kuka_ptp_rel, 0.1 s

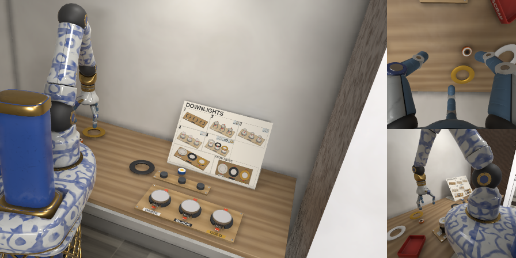R joints -1 26 3 119 -3 35 -38, 451 23 139, -1 -1 -100, 71 70 -1, 100, tips 0 -58 147, 50 29 146, -50 29 147. Torso joints 591. Base. Camera -986 -443 899, 89 -1 -45, 5 -99 13

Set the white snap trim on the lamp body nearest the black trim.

PTP_REL {A1 -2.44, A2 1.73, A3 0.16, A4 -3.19, A5 -0.18, A6 1.47, A7 2.62}
GRIP(105.2)
